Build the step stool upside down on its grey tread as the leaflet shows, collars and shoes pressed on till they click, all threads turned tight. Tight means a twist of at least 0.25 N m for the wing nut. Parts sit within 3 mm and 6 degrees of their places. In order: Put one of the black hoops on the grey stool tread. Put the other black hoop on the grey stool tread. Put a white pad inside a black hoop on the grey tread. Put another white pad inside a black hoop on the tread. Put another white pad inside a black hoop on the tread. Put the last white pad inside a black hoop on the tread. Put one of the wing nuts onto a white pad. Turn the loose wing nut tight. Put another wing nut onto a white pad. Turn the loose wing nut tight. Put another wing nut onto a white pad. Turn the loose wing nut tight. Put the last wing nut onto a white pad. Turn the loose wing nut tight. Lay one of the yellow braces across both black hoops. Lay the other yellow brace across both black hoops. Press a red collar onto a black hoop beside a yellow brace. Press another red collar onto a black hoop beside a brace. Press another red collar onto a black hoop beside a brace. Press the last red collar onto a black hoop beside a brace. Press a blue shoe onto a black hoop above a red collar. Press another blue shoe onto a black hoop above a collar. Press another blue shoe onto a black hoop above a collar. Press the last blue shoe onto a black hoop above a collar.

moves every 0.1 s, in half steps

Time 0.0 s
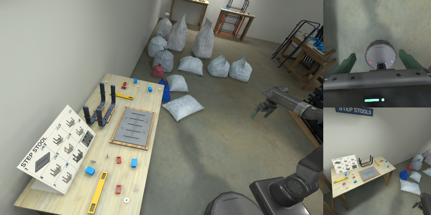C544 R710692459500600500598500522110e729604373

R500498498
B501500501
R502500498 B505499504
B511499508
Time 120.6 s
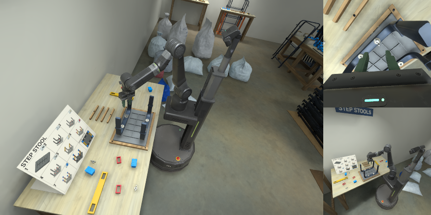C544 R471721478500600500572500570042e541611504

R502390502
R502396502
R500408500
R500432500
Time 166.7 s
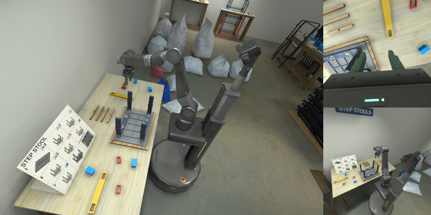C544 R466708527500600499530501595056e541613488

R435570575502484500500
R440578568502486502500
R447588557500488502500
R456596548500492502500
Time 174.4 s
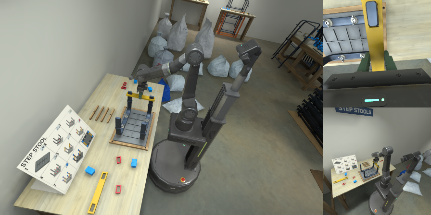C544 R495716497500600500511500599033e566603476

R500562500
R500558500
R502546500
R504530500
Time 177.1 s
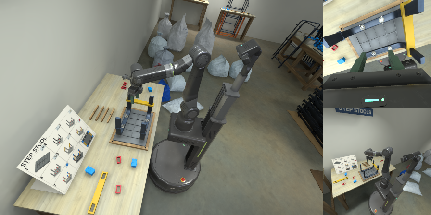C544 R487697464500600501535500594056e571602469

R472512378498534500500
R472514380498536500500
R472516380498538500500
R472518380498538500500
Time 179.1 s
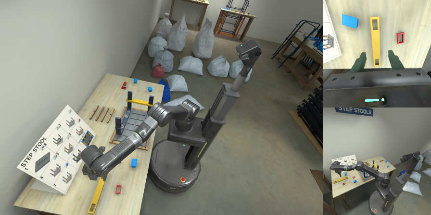C544 R458735341500600501600500497056e527659400

R496560482
R499540494498502500500
R502518500
hold
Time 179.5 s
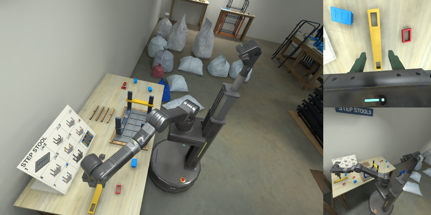C544 R457745338500600500600500494056e526666397

hold
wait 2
R502496504
hold
hold
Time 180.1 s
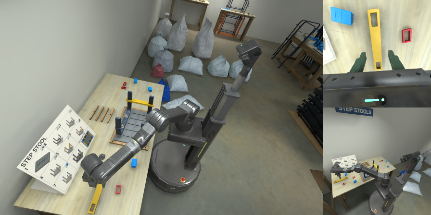C544 R457745338500600500600500494056e526665397

hold
R502514502
R502534500
R500554498
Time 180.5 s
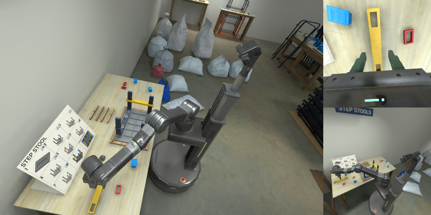C544 R457750338500600500600500494056e525667397

R500564496
R500560498
R502548498
R502536500
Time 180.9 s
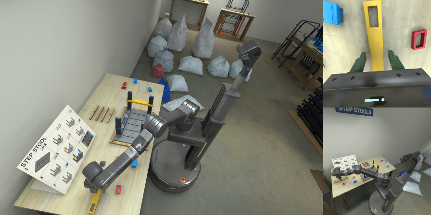C544 R457763337500600500600500494056e524674395

R502524502
R502512502
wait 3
R502496502500500500460
R502496502500500500460
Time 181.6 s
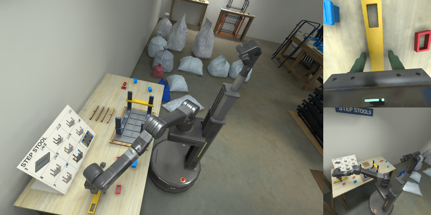C544 R457766337500600500600500494056e523676394

R500498502500500500460
hold
R502498502500500500460
R502496502500500500490
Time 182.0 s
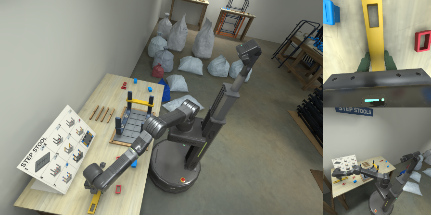C544 R457766337500600500600500494033e523676394

R502486502500500500490
R502464502500500502490
R507438515500494502500
R520418538500482500500
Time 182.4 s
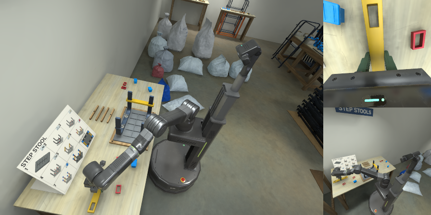C544 R457759338500600500600500496033e525671395

R528408558500470500500
R533410569500462500500
R535416575500454498500
R536418579500448498500
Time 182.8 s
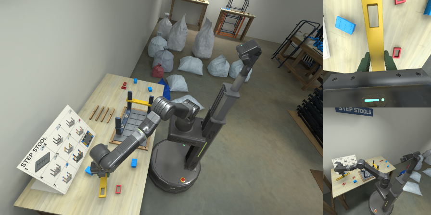C544 R464740352500600499597500524033e531647407

R538420579502442500500
R538422581502438500500
R538422581500436500500
R538422581500436500500
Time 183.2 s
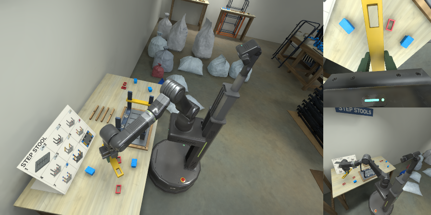C544 R471724369500600499577501564033e540628421

R538424581502436500500
R538424583502438500500
R538424581500442498500
R538424581500446498500
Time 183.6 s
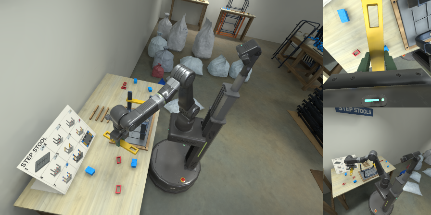C544 R479707387500600499540501592033e551615436

R535430575502454500500
R530438565502466500500
R523452552502476500500
R516466537500484500500
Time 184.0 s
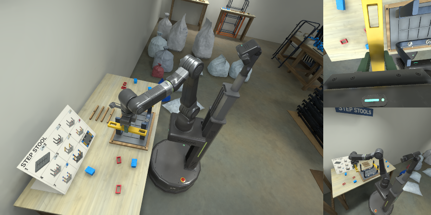C544 R485695400500600500515500599033e560608448

R510480521500492500500
hold
hold
hold
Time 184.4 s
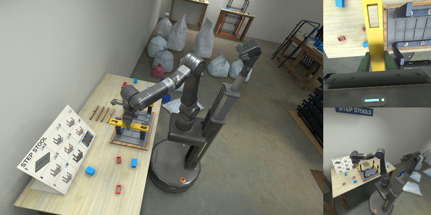C544 R487692403500600500510500600033e562607450

hold
R502502526
R501506554
R500512584
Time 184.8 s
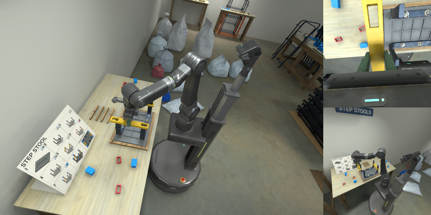C544 R487693411500600500510500600033e563606453

R499520597
R500534584
R500544560
R501544532
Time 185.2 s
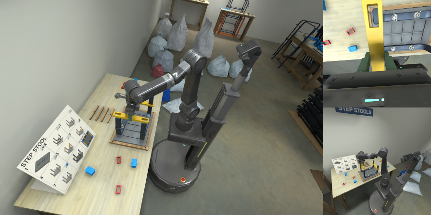C544 R487702427500600500510500600033e565605459

R501538510
R502530502
R502526500
R502532502
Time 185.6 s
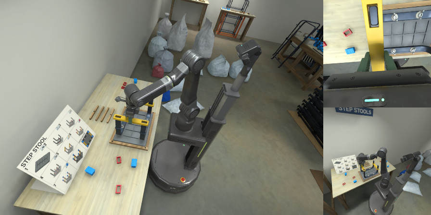C544 R487709427500600500510500599033e562605457

R502544502
R502556502
R502562500
R502564502
